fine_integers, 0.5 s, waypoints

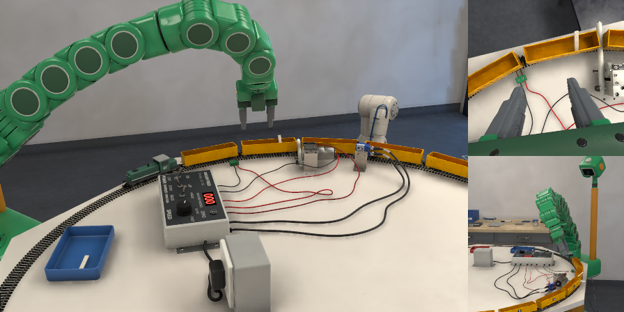R 593 526 133, -23 34 -91, 79 61 3, 56. Camera 1253 -516 599, -52 74 -41, 83 56 -3
59289,52568,13299,-12083,-24802,-2959,5606

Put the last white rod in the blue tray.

59750,63458,9936,-11569,-23997,-3703,5606
